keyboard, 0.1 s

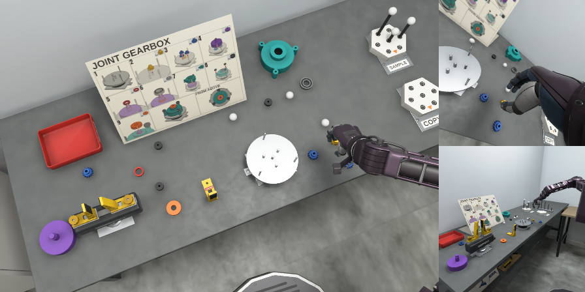R 309 1034 350, 0 100 -1, -24 1 97, 28, tips 13 20 105, 20 60 105, 5 60 105, -8 34 56, -18 33 51. Base. Camera 1207, 0 95 32, 100 0 0

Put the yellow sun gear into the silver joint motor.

> d10 f14 w15 z2
